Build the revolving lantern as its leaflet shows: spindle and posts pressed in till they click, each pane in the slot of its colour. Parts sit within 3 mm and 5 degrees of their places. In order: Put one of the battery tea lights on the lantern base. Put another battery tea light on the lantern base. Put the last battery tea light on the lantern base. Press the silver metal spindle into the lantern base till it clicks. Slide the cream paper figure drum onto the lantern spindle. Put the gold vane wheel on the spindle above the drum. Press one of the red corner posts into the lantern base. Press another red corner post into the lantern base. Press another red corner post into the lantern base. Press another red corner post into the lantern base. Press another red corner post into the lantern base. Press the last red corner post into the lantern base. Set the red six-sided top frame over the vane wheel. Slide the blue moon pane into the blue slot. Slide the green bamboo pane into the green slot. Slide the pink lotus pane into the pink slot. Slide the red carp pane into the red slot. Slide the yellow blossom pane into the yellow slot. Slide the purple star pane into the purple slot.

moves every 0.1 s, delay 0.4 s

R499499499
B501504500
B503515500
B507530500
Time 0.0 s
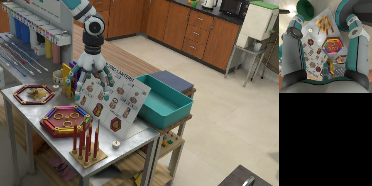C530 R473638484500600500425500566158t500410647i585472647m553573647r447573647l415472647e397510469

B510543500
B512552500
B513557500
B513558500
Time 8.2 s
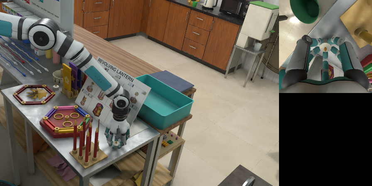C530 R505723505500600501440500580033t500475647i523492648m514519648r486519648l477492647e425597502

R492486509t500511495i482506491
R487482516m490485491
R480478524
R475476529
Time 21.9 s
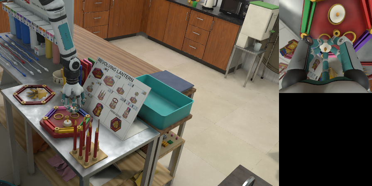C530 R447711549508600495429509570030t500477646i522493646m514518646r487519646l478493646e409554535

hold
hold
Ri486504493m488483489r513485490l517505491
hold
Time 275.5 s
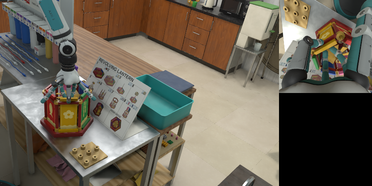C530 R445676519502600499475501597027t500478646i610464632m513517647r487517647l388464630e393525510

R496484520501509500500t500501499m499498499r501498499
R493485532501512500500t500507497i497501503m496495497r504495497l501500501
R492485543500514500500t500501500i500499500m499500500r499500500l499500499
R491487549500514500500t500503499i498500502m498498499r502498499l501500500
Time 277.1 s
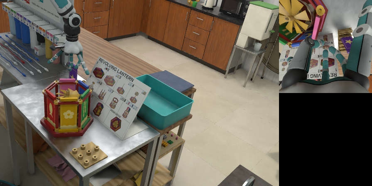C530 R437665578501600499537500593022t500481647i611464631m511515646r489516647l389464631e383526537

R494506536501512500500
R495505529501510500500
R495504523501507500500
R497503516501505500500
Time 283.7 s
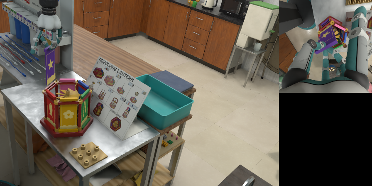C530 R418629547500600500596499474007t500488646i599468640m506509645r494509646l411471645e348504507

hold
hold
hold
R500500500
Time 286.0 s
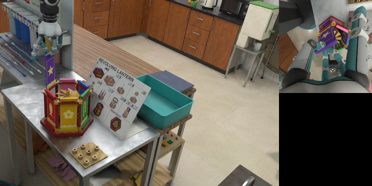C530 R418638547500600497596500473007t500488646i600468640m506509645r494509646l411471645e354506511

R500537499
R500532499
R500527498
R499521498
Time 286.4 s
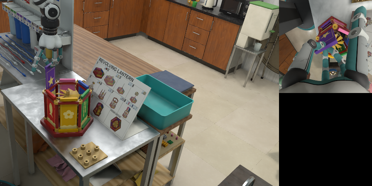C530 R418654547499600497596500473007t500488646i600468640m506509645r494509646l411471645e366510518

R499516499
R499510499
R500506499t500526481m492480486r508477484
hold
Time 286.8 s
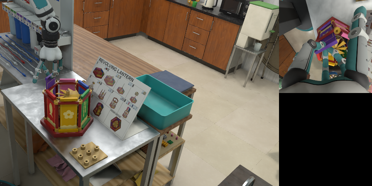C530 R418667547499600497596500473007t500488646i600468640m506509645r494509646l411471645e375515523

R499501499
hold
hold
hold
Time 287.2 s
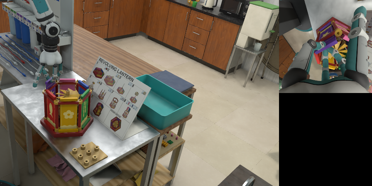C530 R418670547500600497596500473007t500488646i600468640m506509645r494509646l411471645e377517524

R500500498
R500503498
R499504498
R499505498
R500505499
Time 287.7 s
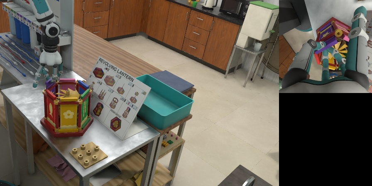C530 R418670547500600497596500473007t500488646i600468640m506509645r494509646l411471645e378517525

R500505499
R499505499
R499505499
R500504499
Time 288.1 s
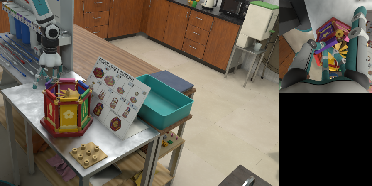C530 R418673547500600497596500473007t500488646i600468640m506509645r494509646l411471645e379519525

R500504499
R500503499
hold
hold
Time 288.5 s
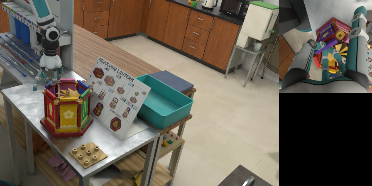C530 R418675547500600497596500473007t500488646i600468640m506509645r494509646l411471645e381520526

R499500499
hold
Rt500517490m495488493r506487492
Rt500503499m499498499r501497499
Rt500499500m500501500r499500500
Rr499500500
Rt500500499m501500499r499500499
Rt500500499m501500499r499500499
Rt500497499m503503499r498503499
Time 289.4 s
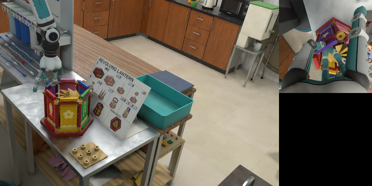C530 R418676547500600497596500473010t500486647i600468640m507510646r493510647l411471645e382520527

Rt500492499i506498495m505506500r494507499l489497494
Rt500492500i509497493m505506501r494507500l487496492
Rt500497501i507498495r497505501l487496492
Ri505498496r499502501l488496491
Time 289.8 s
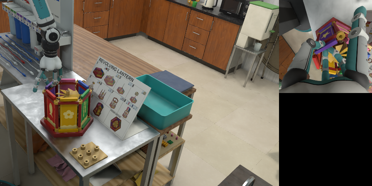C530 R418676547500600497596500473013t500484646i600468640m508512645r492512646l411471645e382521527

R500499499i504498496l490497493
Ri505498495l492497494
Ri504499497l495498496
R499498499i506498495
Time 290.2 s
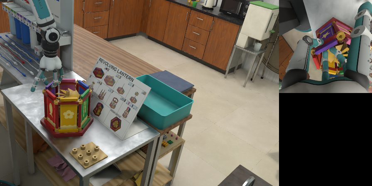C530 R418676547500600497596500473028t500478646i606466635m512517646r487518646l398467638e382521527

Ri504499496
R500497499i503499497
R500495499i503499497
R500488499i503499497
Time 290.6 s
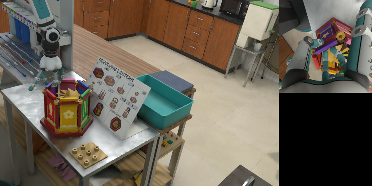C530 R418676547500600497596500473027t500479647i610464632m513517646r487518646l388463630e382520527

R499478499i503499497
R499470499
R499466498
R500467499
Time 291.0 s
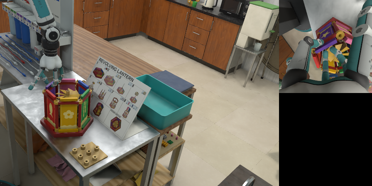C530 R418674547500600497596500473027t500479647i611464631m513517646r487518646l388463630e381520526

R500472499
R500479499
R500487499
R500492499
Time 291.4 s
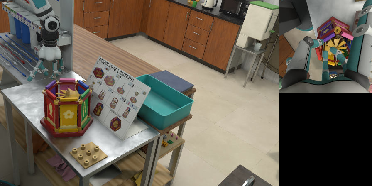C530 R418662547500600498596499473027t500479647i611464631m513517646r487518646l388463630e372514521

hold
hold
hold
hold
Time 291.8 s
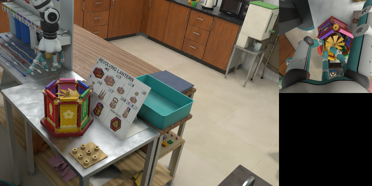C530 R418654547500600497596500473027t500479647i611464631m513517646r487518646l388463630e365510517

hold
hold
hold
hold
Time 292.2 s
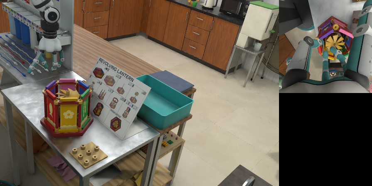C530 R418654547500600497596500473027t500479647i611464631m513517646r487518646l388463630e365510517

hold
hold
hold
hold
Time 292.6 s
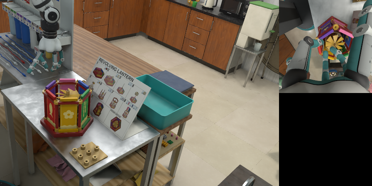C530 R418654547500600497596500473027t500479647i611464631m513517646r487518646l388463630e365510517

done
